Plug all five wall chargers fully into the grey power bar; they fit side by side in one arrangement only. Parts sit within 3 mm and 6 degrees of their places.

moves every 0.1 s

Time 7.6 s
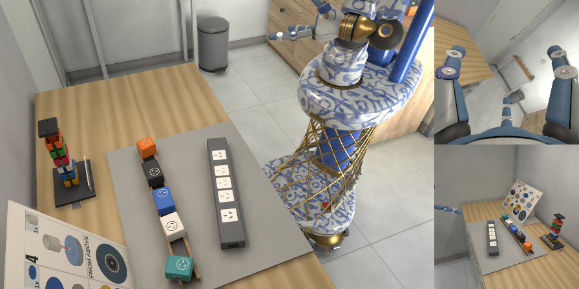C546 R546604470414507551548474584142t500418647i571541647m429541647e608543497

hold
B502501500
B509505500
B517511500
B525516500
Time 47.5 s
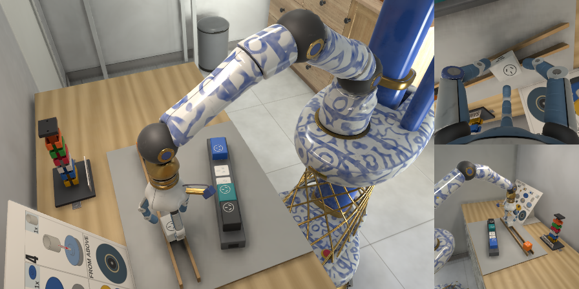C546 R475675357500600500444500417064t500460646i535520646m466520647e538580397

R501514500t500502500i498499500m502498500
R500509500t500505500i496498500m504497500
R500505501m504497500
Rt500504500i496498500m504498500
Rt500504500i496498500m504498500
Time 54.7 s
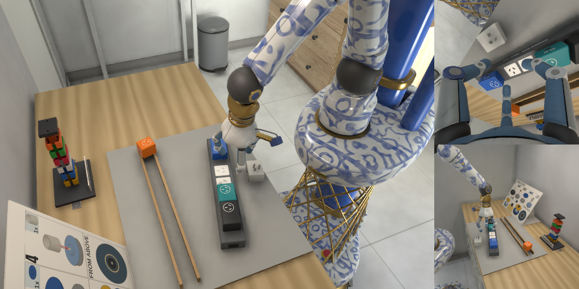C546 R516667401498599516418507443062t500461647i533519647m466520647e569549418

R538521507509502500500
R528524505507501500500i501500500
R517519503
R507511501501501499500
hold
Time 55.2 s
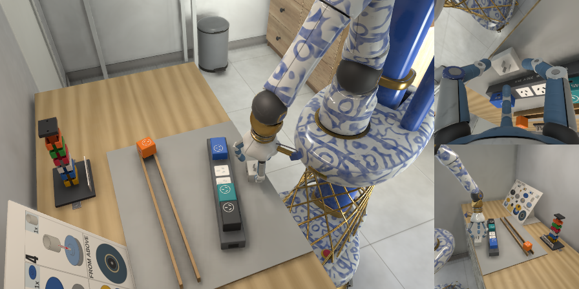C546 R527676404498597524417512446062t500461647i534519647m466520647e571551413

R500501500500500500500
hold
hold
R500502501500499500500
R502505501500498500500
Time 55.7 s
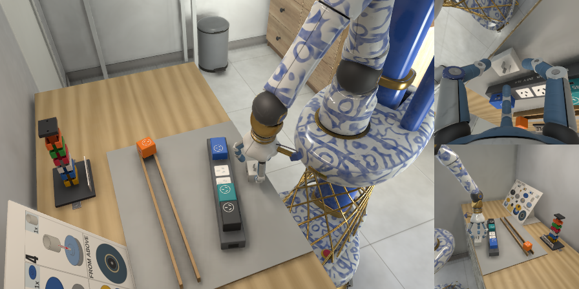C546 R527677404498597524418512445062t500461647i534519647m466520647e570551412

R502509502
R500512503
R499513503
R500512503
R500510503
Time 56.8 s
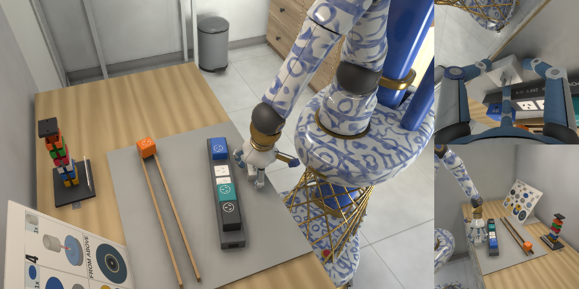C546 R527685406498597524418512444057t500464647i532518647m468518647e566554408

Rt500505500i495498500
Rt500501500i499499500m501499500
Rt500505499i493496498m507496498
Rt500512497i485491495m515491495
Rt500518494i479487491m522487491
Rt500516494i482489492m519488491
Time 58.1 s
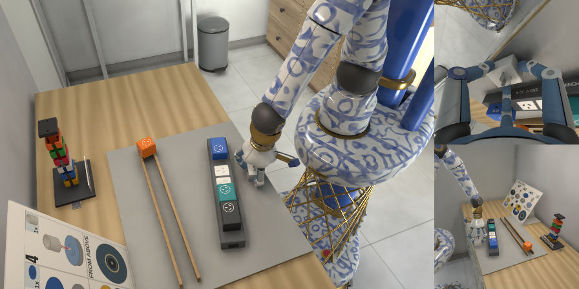C546 R527685406498597524418512444046t500468646i526515646m473516646e566554408

R498485502499500500500
R495474504496500500500
R488466509491499499500
R479464515484499498500t500510497i490494497m512491496
R472467521478499497500t500511497i489494496m512491495
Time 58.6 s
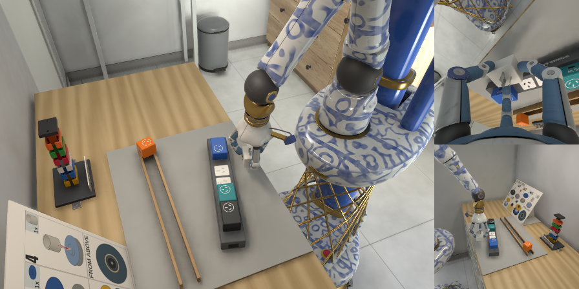C546 R522670409499600510419505442046t500468646i526515645m473516646e572547424

R468472524474499496500
R465481524473499497500
R465492524473499497500
R465498524472499497500t500510497i490494497m511491496
R464500525472499498500
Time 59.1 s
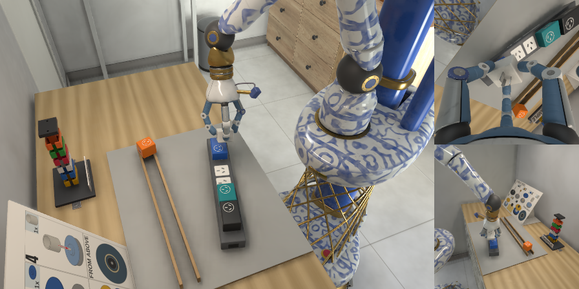C546 R503661421507591460419481444046t500468646i525515646m473516646e559550436

R464503525472499498500
R465506525472499497500t500509497i491495497m511492496
R465514525472499497500i492495497m510492496
R466524524472500496500t500508497i493495497
R468531522474500496500m510493496e453572542
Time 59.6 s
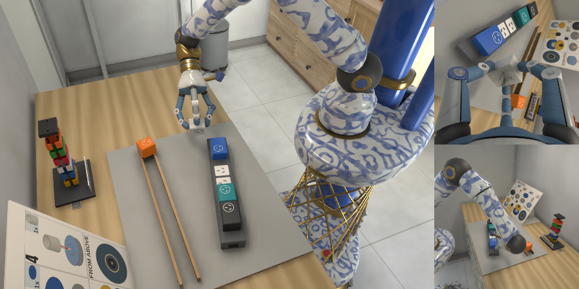C546 R484666433513558420418461458046t500468646i525515646m472515646e528575456

R471533520476500497500e463577538
R478529514482500498500t500511497i491494497m511492496e477565530
R488519507489500499500t500512497i489494496m513491495
R495510502495500499500
hold
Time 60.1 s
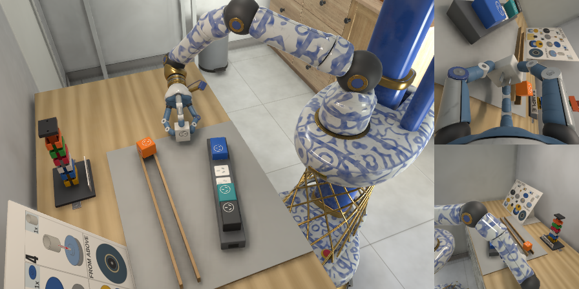C546 R473678440516532407417454470046t500468646i525515646m473515646e517603469

Rt500510496i490494496m512491495
Rt500510497i491494497m511491496
Rt500509497i492495497m510492496
R500502500
R499507500499501501500
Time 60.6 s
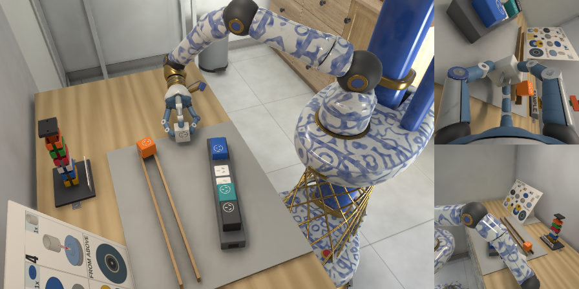C546 R473678440516532407416454470046t500468646i525515646m473515646e517604469

R498510501498501501500
R498510501
R500509500t500510497i491494497m511491496
R500506499
R500504500
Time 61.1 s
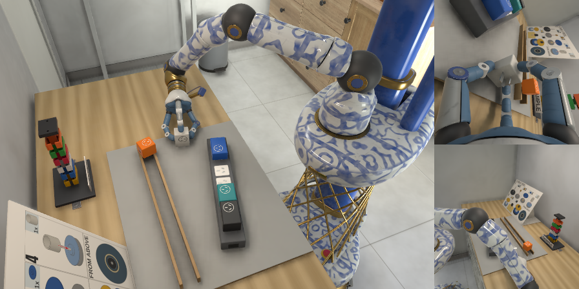C546 R473683440515530406416453472046t500468646i525515646m472515646e516608471

R500503500
R500503500t500505499i496497499m506495498
Rt500499500i499500500m500499500
Ri500501500m499500500
Rt500498500i501500500m498500500
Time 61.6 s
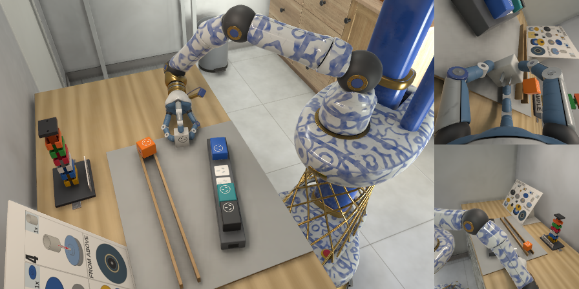C546 R473684440515530406416453472049t500467646i527516646m472517646e516609471

Rt500498500i501500500m497500500
Rt500497500i501501500m497500500
Rt500495500i505503500m495502500
Rt500497500i505503500
Ri505503500m498502500
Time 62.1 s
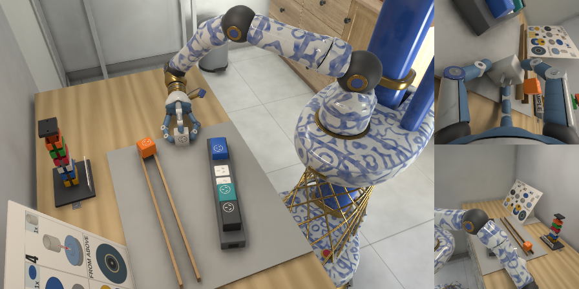C546 R473684440515531406416453472060t500462646i533519646m467518647e516609471

Ri502501500
hold
R500499500i499500500
hold
R501499500
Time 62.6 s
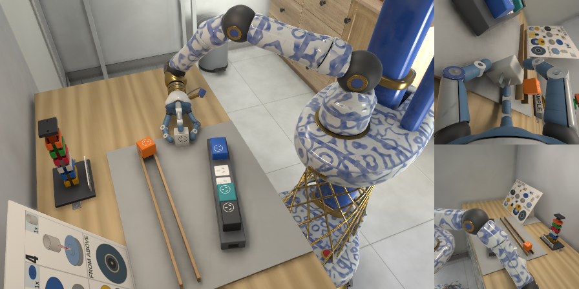C546 R473684440515531406416453472061t500462646i534520646m467519647e516609471

R500498501
R500498503
R499497506
R498495511
R498494514
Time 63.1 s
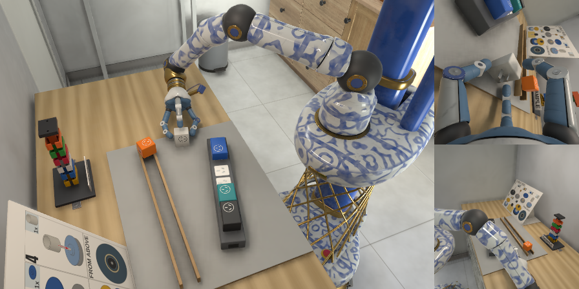C546 R472682444515531406416453472061t500462646i534520646m467519647e516609472

R498494515
R499495511
R500497505
hold
hold
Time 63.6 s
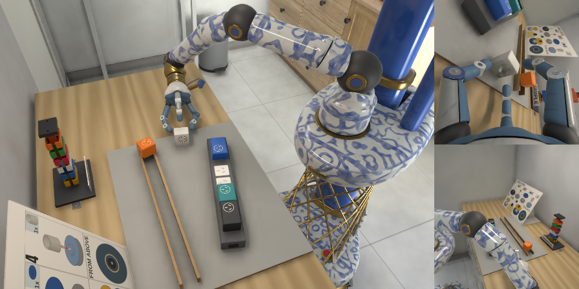C546 R472680448515531406416453472061t500462646i534520646m467519647e517610474

R500495500
R500487500501500501500
R500475498504500503500
R501466497509500507500
R502464494517499512500
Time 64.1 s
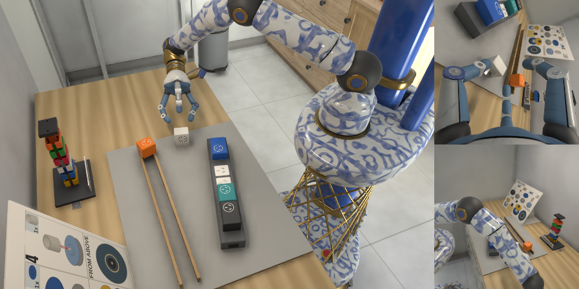C546 R472669447511541410420449467061t500462646i534520646m467519647e520598471

R502468492524498516500
R502479490528496518500e526440458
R503490490530494518500
R503496490531493517500
R503498490531493515500
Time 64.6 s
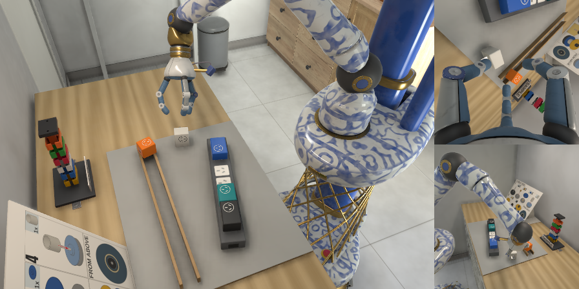C546 R473662443496583445443453433061t500462646i534520646m467519647e534567450

R502499490532492513500
R502499490532491511500
R502499489533490508500
R502500488533490506500
R501500488533490505500
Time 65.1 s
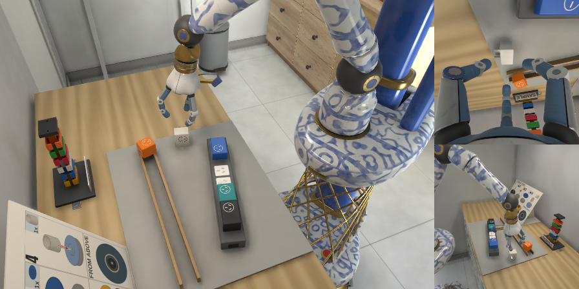C546 R474662438484599499464493407061t500462646i534520646m467519647e550556430

R501500489533490503500
R501501489533491501500e508515441
R501502489533491499500
R501501489534492497500
R501501490534493495500
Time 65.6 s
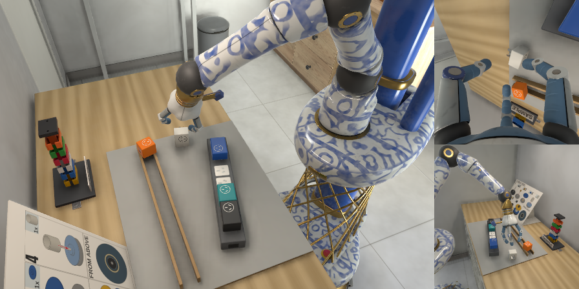C546 R475662434480583553481549415061t500462646i534520646m467519647e555564400

R500502489534494493500
R500504490534495492500
R501509490533496490500
R501515491531498489500
R500519494526499491500
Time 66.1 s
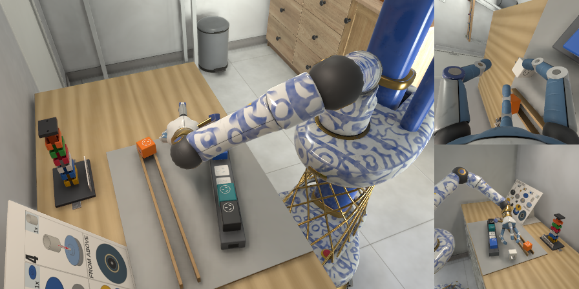C546 R475666429485542589499590457061t500462646i534520646m467519647e552591376

R501521496519499493500
R501521498510500496500
R500519500
R500514501501500500500
R501508500
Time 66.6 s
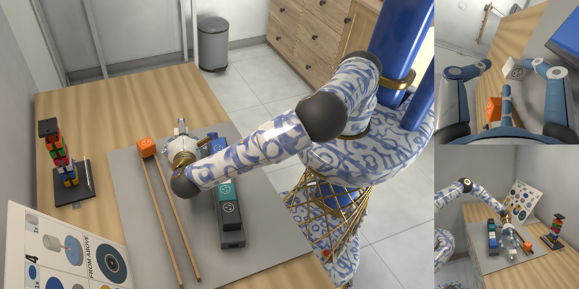C546 R475675429486530594504595470061t500462646i534520646m467519647e549607372

hold
R500500500
hold
hold
R498504497499500499500e499505499
R496508495
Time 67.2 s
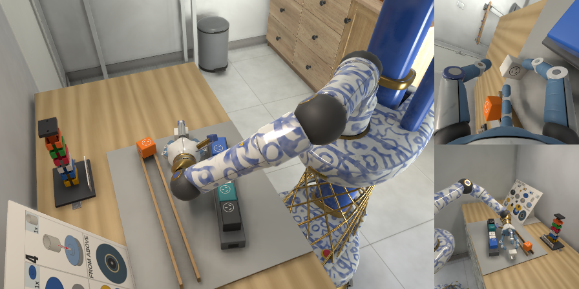C546 R475677428486531594505595469061t500462646i534520646m467519647e548608371

R497511497
R499512502
R499509506
R499507510
R499505511
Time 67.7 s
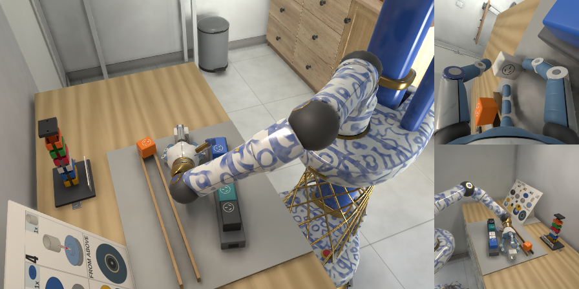C546 R474682431487531594505595469061t500462646i534520646m467519647e546612372

R498504511
R499503510
R499502508
R499501506
R500501504
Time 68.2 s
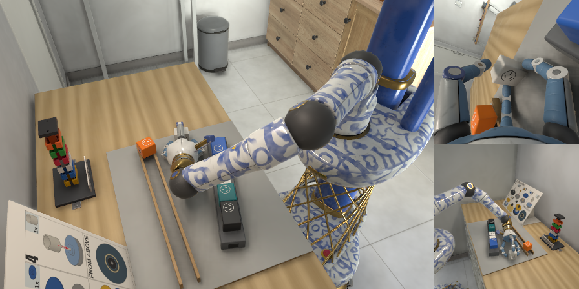C546 R473683435487531594505595469061t500462646i534520646m467519647e545613373

hold
R500500500
Rt500502500i498499500m502499500
Rt500504500i496497500m504498500
Rt500504500m504498500
Rt500504500i496498500m504498500
Rt500504500i496498500m504498500
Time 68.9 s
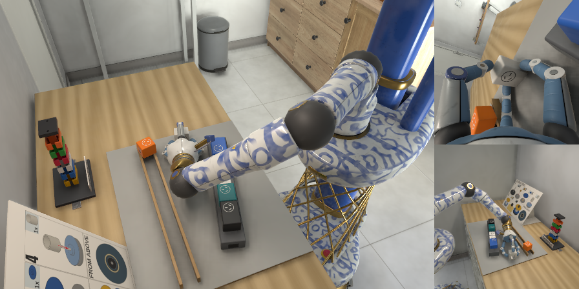C546 R473683435486531594505595469052t500466646i530517646m471517647e545613373

Rt500502500i498499500
Rt500506498i491495497m509495497
Rt500511496i484491494m516491493
Rt500509497i486492495m515492494
Rt500507498i487494496m513494496
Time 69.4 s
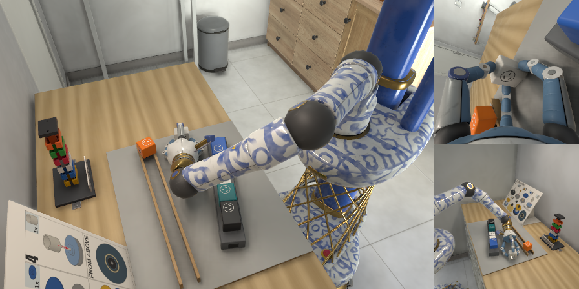C546 R473683435486531594505595469045t500470645i528515646m473514646e545613373

hold
hold
R500493500
R500483500
R501466500499501501500
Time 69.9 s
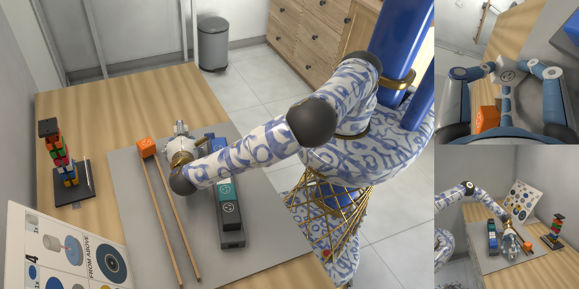C546 R473680435486531594505595469045t500470645i528515646m473515646e545610373

R502453499498502504500t500506498i488495496m512495496
R505451495495505513500
R509459491490509522500e522468500
R512475489486513529500
R513490487484517533500
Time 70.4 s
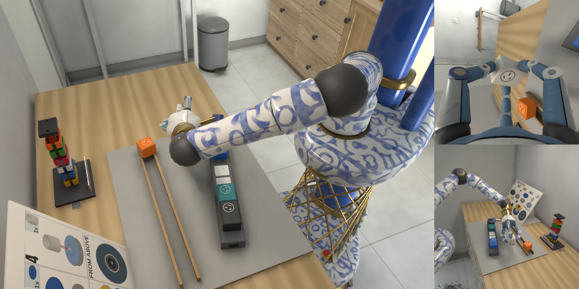C546 R477659432487542590471585456045t500470645i528515646m473515646e555592374

R513497486484520534500
R514498486483522534500
R515499486483523533500
R514499487483524532500e519492497
R514499486483526530500
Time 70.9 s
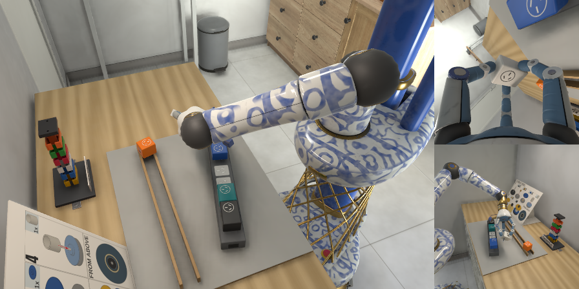C546 R485658424488563577413531462045t500470645i528515646m473515646e566586372

R514499486483528529500
R514499487484530527500
R514498487484531526500
R514498487484532524500
R514499487484533523500e515496499
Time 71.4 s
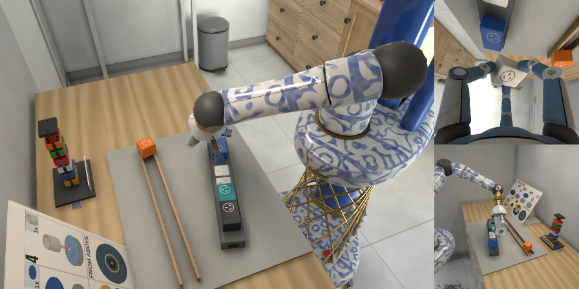C546 R493658416491580560404476517045t500470645i528515646m473515646e575581372

R514499487484535521500e514498498
R515499487484536519500i488496496m512496496e513498498
R514500487484537518500
R514500487485537516500
R513502488486535513500
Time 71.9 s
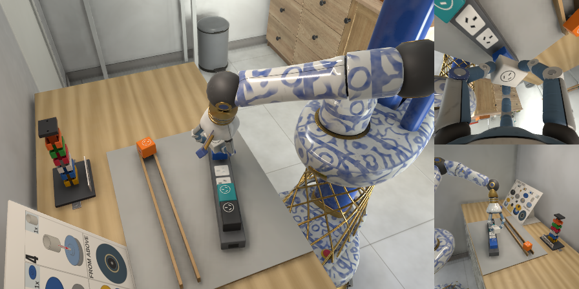C546 R501658407493592538452464580045t500470645i528515646m473515646e583580371

R511506490488531510500
R508512493492522506500
R504515496495512503500
R501513499
R500508500
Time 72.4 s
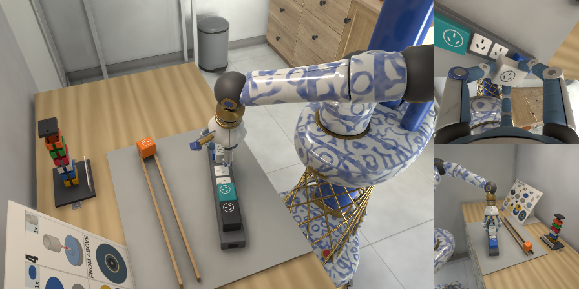C546 R505664404494596527488473595045t500470645i528515646m473515646e584582370

R500504500
hold
hold
hold
R499501499
R497503498501500499500
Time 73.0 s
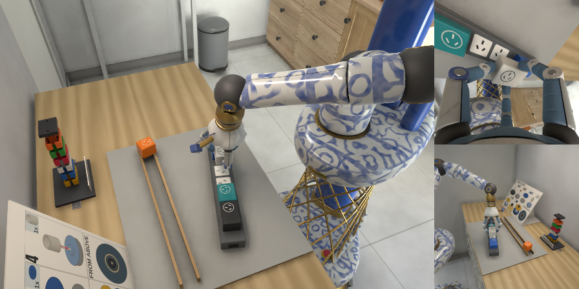C546 R505666404494596527487473595045t500470645i528515646m473515646e584582370

R497507498e495508496
R499509499i487497496m513496496e497507496
R500509500e498505498
R500509501e498504498
R500508501i487496496
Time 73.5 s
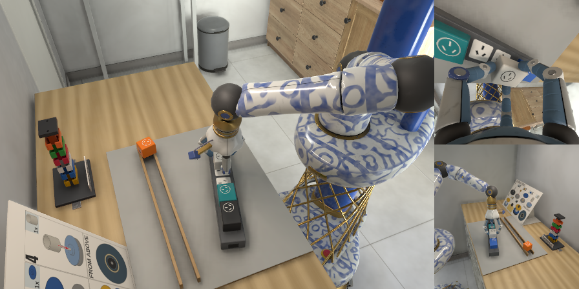C546 R504671403495596528487472595045t500471645i528516646m473515646e582586368

R501507500
R500505500
R500503500
R500502500m513497496
hold
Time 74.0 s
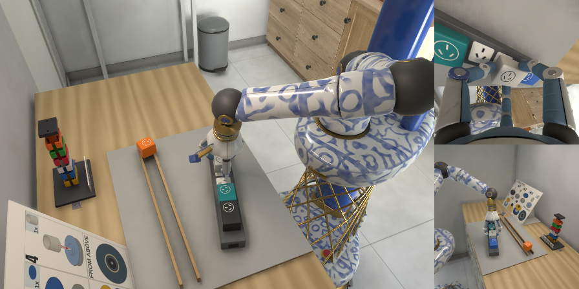C546 R504673403495596528487472595045t500471645i528516646m473515646e581587368

hold
R500502501
R500504501
R500505500
R500505500m514496496
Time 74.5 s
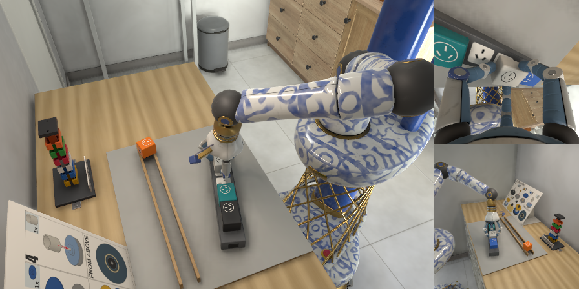C546 R504674403495596527487472595045t500471645i528516646m473516646e581587367

hold
Ri486495496m514495495
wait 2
Rt500503499i493497498m508498498
Rt500501500i499500500m500500501
R500500500t500499500i501500500m499500500
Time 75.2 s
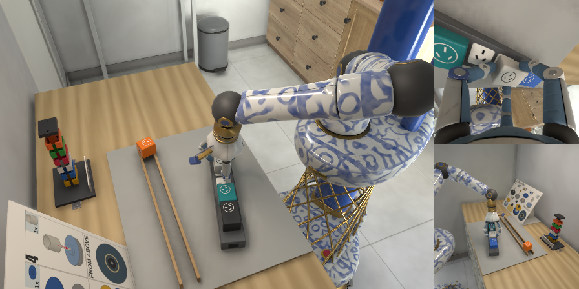C546 R504675403495596527487472595047t500471645i529517646m472516647e581587367

R500499500t500498500i501501500m499501500
R500495501t500497500i501501500m499501500
R499490500499500500500t500497500i502501500m498502500
R496484497496500499500t500493501i506503500m493505500
R491482494492500498500t500493501i505503500m494504500
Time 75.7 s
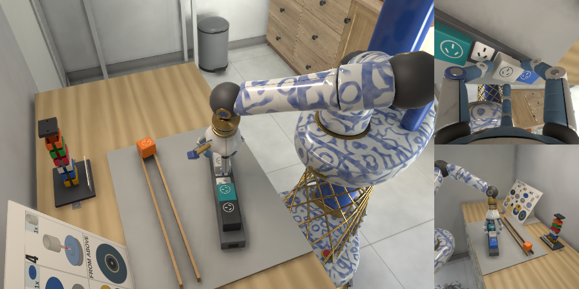C546 R503670402496597523487476596059t500464646i533519646m467519647e580584369

R484488489487500498500t500494501m496502500
R480495486483500497500t500496501
R483501489485500498500
R490504493490500499500
R496506496
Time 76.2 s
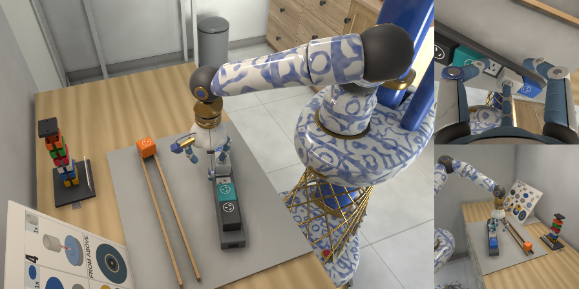C546 R495669396500600501486499599065t500459647i535520646m465520647e569577377

R499508500e496505498
R500509501e498506496
R500510500
R500511500
R500513500m497503503
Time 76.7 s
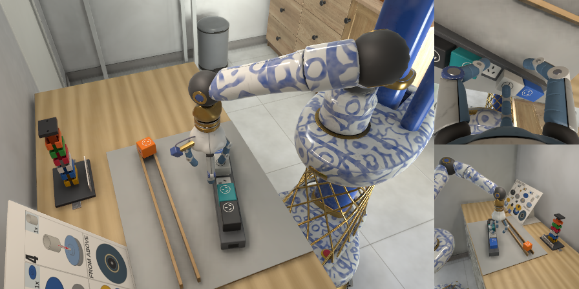C546 R495672396501600501486499599064t500459647i535520646m466519644e567579376

Rm496503503
Rm497503504
Rm496504504
R500508499
Rm495503505
Rm494503505
Rm493503505
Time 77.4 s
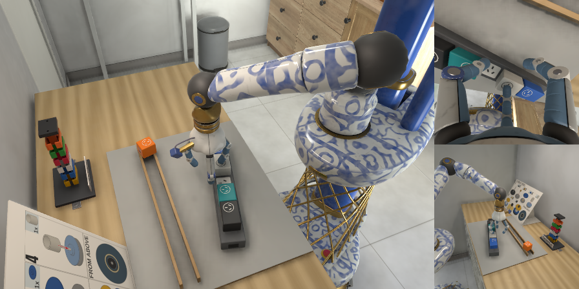C546 R495672396502600502486498599064t500459647i535520646m467520645e567580376

hold
Rm492504504
hold
Rm491504504
hold
Rm490505505
hold
Rm489505504
hold
Rm488505504
hold
Rm488506504
Rm487506503
hold
Rm486506503
R501507499t500501500m487506503
R501501499
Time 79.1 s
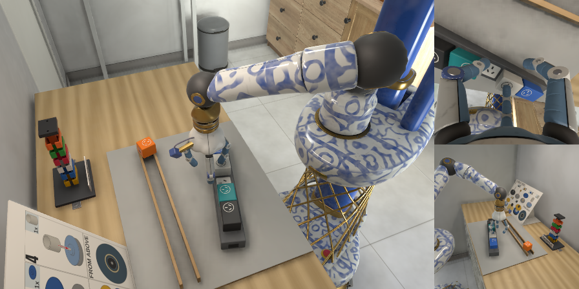C546 R495672396502600502486498599065t500459647i535520646m466520647e567580376

R498495502498501502500
R491489507498504502500
R480487513499508501500m504498499
R468493520500512501500m510495498
R459499526500515501500m510495498e461517509
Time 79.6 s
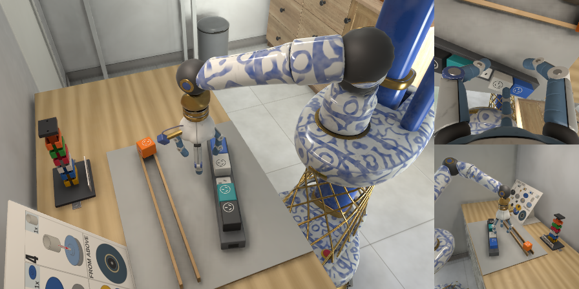C546 R486667401500600501497499600069t500460647i535520646m459523648e560580379

R455501528500517500500m506497498e457521512
R455500529500518500500e456520517
R455500529500517501500e458520521
R456501528500516501500e461520525
R459501526500516501500e464519527
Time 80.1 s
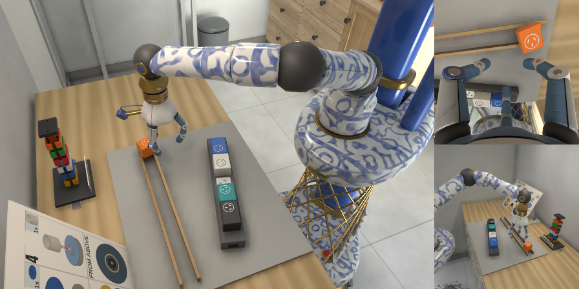C546 R462667417501600501529499596064t500460647i535520646m465520647e536591390

R467502521500513501500e472517523
R480506513500507502500
R491507506500503502500
R497504501
R499501500
